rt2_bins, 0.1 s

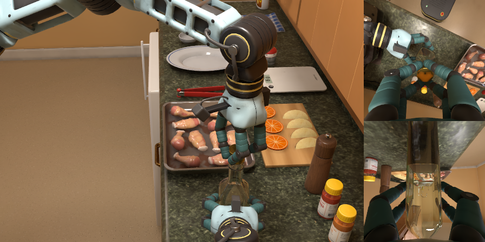R 568 25 155, 12 86 -50, -99 14 0, 54, tips 19 -36 130, 19 34 131, -19 34 131, -19 -36 131. L 570 27 302, 1 0 -100, -37 93 -1, 0, tips 22 6 128, 19 -10 130, -19 -2 127, -19 4 128. Camera 441 -542 797, 4 80 -59, 100 -5 -1

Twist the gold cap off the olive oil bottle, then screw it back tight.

0 128 128 128 128 128 128 165 128 128 128 128 128 128 128 128 128 128 128 128 129 128 129 128 128 128 255 128 128 128 128 128 128 128 128 128 128 128 128
